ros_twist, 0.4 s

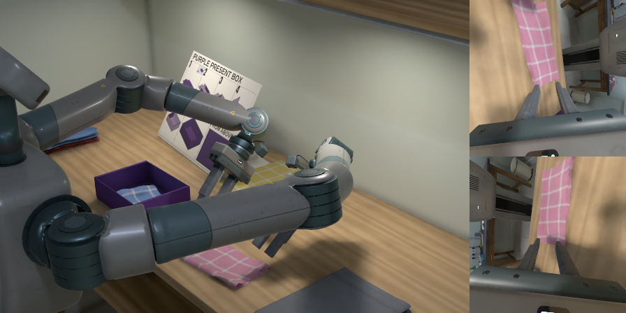R 555 -144 862, -72 10 -69, 69 0 -72, 41. L 545 83 861, -72 -10 -69, -69 0 72, 41. Base. Camera -379 -1306 1754, 54 73 -41, 80 -60 -3

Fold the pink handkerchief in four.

right_twist: {linear: {x: -0.001, y: 0.000, z: 0.001}, angular: {x: -0.12, y: -0.08, z: -0.22}}
right_gripper: {position: 0.041}
left_twist: {linear: {x: -0.018, y: -0.005, z: 0.001}, angular: {x: -0.07, y: -0.16, z: -0.27}}
left_gripper: {position: 0.041}
cmd_vel: {linear: {x: 0.000, y: 0.000}, angular: {z: 0.000}}
